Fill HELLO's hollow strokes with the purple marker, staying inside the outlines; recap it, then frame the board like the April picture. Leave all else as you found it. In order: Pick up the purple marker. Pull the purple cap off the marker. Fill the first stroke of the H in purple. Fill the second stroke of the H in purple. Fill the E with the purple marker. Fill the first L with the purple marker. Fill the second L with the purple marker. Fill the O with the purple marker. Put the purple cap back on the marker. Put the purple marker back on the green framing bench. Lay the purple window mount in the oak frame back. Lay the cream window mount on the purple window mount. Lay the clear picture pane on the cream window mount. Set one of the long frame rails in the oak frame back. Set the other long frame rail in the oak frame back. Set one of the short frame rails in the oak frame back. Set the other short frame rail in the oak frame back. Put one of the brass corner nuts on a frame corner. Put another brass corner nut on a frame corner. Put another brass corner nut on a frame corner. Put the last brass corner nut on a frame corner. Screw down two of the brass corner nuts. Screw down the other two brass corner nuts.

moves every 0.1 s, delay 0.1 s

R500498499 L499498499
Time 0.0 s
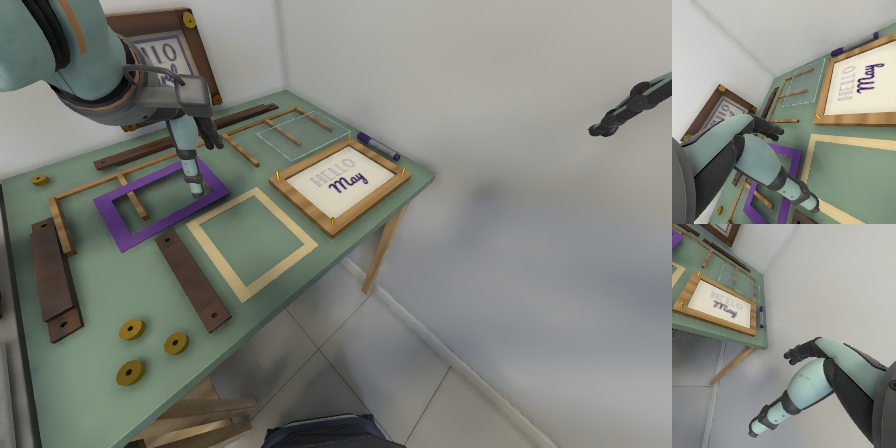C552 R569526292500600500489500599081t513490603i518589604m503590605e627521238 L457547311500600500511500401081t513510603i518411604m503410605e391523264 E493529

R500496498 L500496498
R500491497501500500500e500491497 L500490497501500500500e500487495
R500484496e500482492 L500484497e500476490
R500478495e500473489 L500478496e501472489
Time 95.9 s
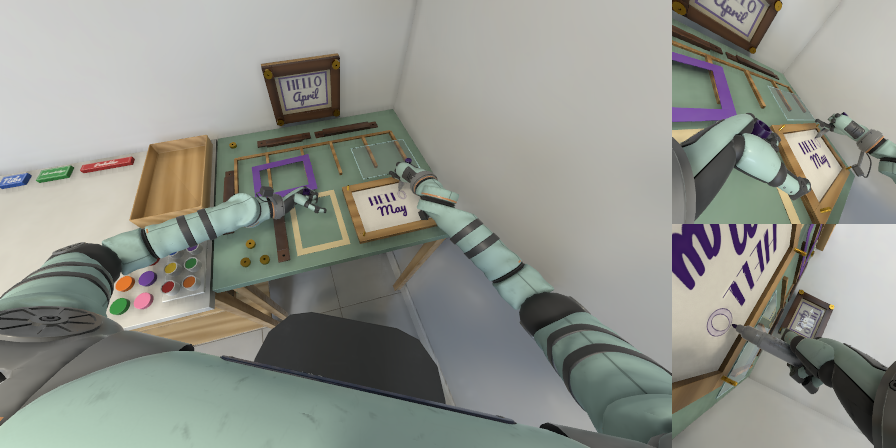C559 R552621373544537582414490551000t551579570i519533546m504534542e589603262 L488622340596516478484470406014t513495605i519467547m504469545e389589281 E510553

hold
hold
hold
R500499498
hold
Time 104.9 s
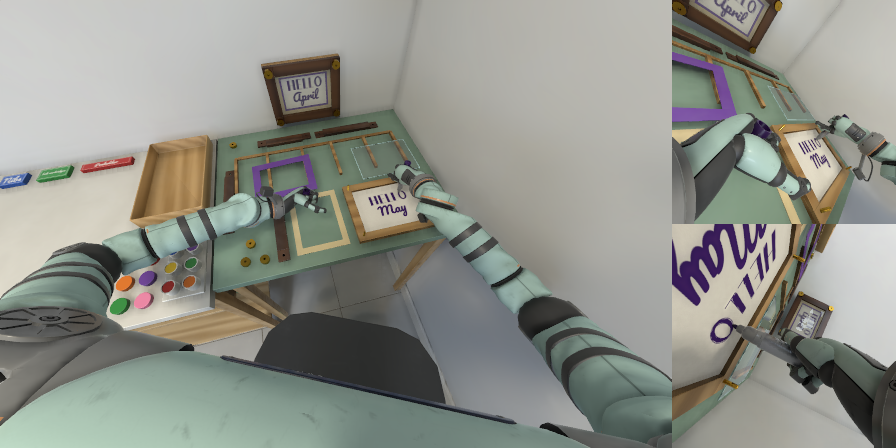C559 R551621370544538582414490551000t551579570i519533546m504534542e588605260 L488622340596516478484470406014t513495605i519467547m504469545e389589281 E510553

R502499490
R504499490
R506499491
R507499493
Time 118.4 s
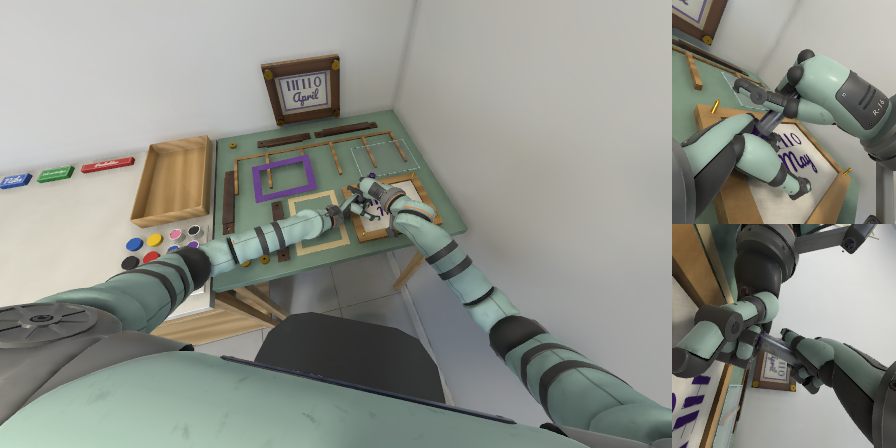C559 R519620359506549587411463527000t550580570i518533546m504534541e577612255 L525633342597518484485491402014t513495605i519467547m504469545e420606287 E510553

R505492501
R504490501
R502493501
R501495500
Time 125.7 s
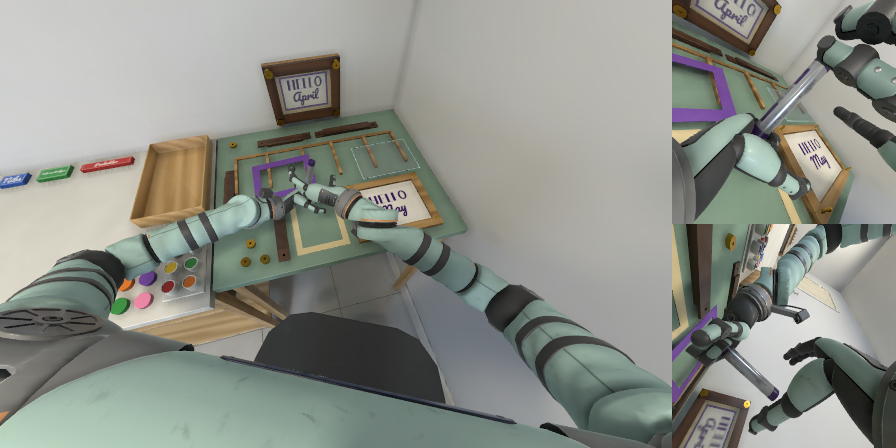C559 R483599343477524594406469485074t513497604i517582605m503584605e576605267 L488622340597515479484472405014t513495605i519467547m504469545e390591279 E510553

R499501502t500512500i500487500m500488500
R499501502t500512500i500488500m500488500
R499501503t500513500i500488500m500488500
R499500503501500500500t500513500i500488500m500488500
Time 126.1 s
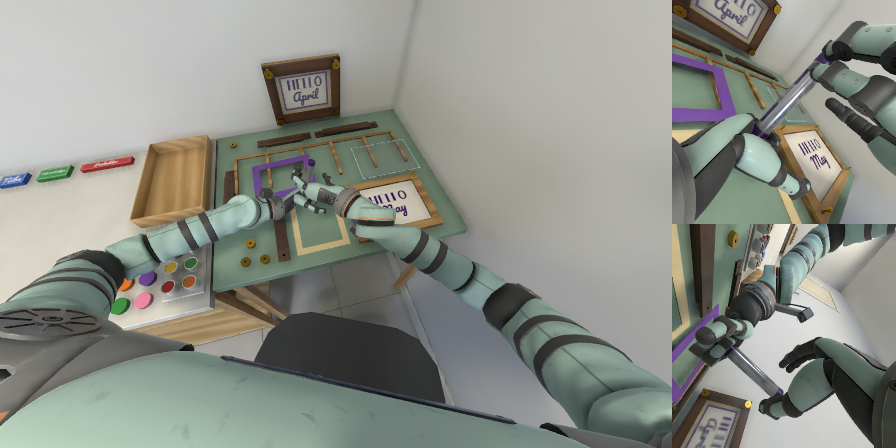C559 R482600345477524594406469485038t513515605i517563605m503567605e575605267 L488622340597515479484472405014t513495605i519467547m504469545e390591279 E510553

R499500502t500504500i500495500m500489500
R500501502t500503500i500496500m500495500
R500501502t500500499i501500500m500498500
R499501502t501511497i500492498m500498499
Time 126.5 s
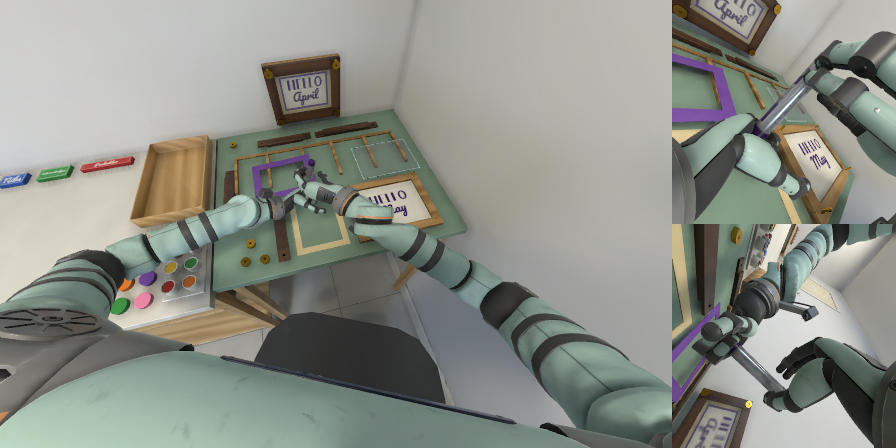C559 R481601346477524595406469485028t513519605i518558605m503560605e574605268 L488622340597515479484472405014t513495605i519467547m504469545e390591279 E510553

R499501503t500501500i500499500m500499500
R500501503t500506499i500496499m500497499
R499500502t502520493i499487496m500492498
R499500502t500500501i500501500m500500501
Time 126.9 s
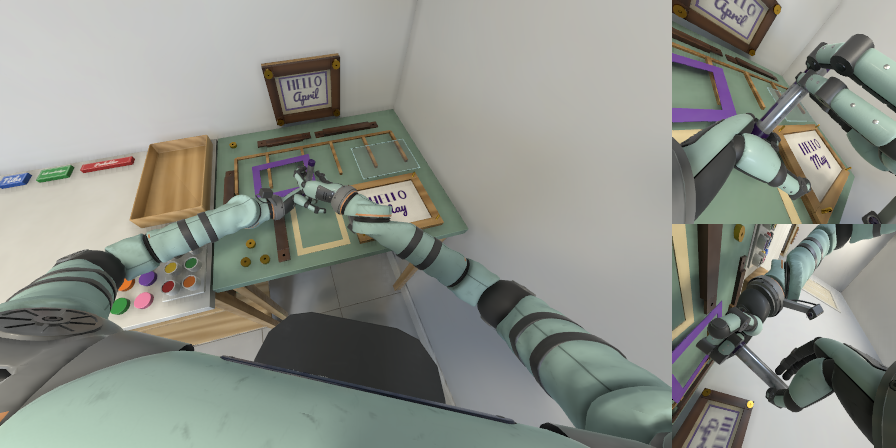C559 R481602348477524595406469485014t513528603i517552604m503556604e572605269 L488622340597515479484472405014t513495605i519467547m504469545e390591279 E510553

R500501502t499493502i500505501m500501501
R500500502t499488503i501507502
R500499501501501500500t500492501i501505501m500501500
Rt500498500i500501500
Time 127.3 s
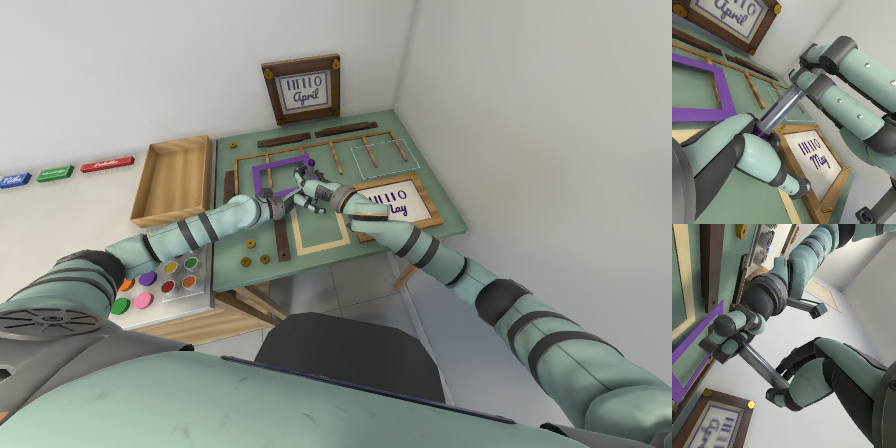C559 R480603349478523595406469486025t513520605i518558605m503557605e571605269 L488622340597515479484472405014t513495605i519467547m504469545e390591279 E510553

R501499499500500500500
Ri500499500
Rt500501500
hold
Rt500504500i500496500m500496500
Rt500505500i500495500
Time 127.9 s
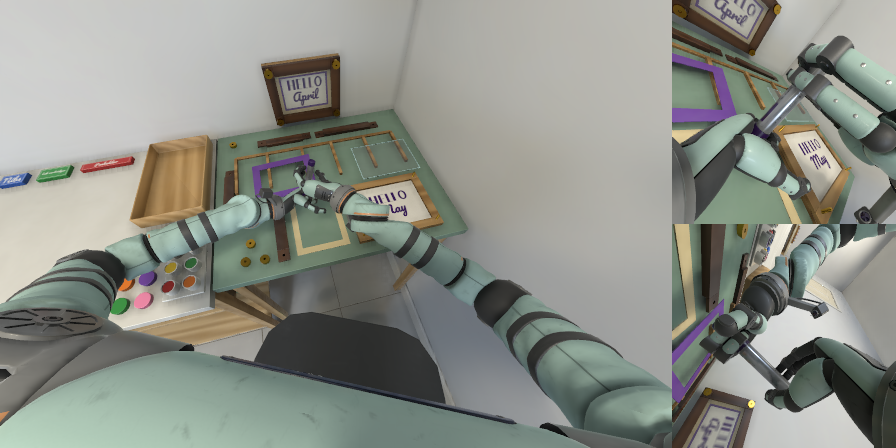C559 R480603349478523595406469486022t513522604i518557605m503556605e571605269 L488622340597515479484472405014t513495605i519467547m504469545e390591279 E510553

Ri500495500m500495500
Rt500504500i500495500m500495500
Rt500502500i500499500m500497500
Rt500504499i500497499m500499499
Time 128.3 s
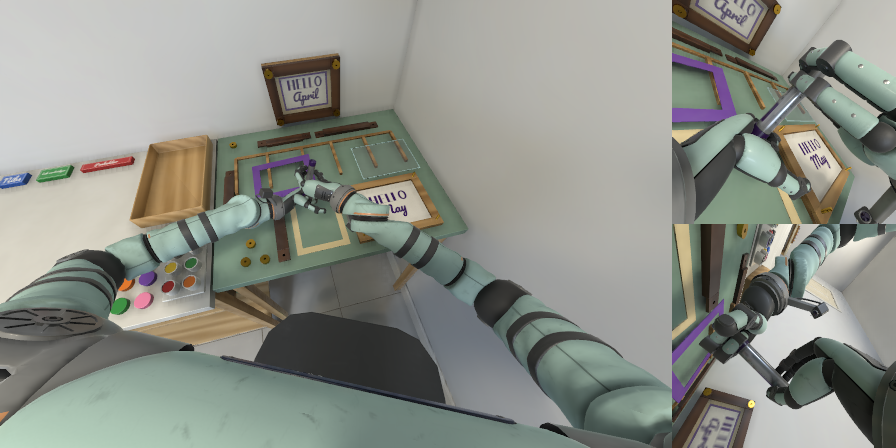C559 R480603349478523595406469486015t513525605i518552606m503552606e571605269 L488622340597515479484472405014t513495605i519467547m504469545e390591279 E510553

Rt501510497i499495498m500498499
Rt501514495i499492497m500497498
Rt501512496m500496498
Rt501512496i500491497m500495498
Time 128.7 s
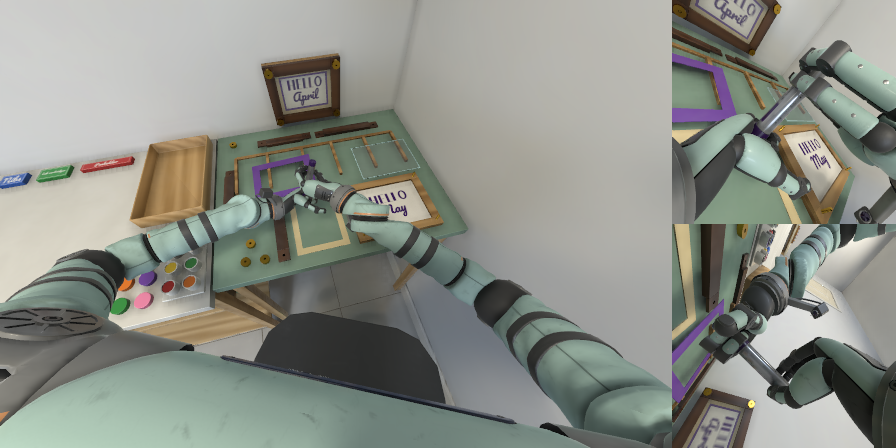C559 R480603349478523595406469486013t513527604i517552605m503553605e571605269 L488622340597515479484472405014t513495605i519467547m504469545e390591279 E510553

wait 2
Li500497499
Lt500505500i499506511m500502502
Lt500507500i498502537m500499530
Lt500513499i498475556m500471556
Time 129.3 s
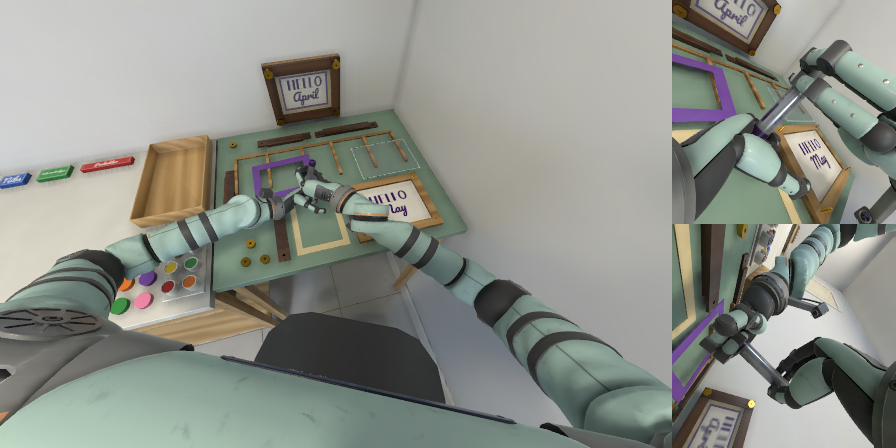C559 R480603349478523595406469486013t513527604i518552605m503552605e571605269 L488622340597515479484472405014t513497605i519471553m504471547e390591279 E510553

Lt500511499i499440545m499444554
Li500445522
Lt500504499i501469502
Li501487497m500484499
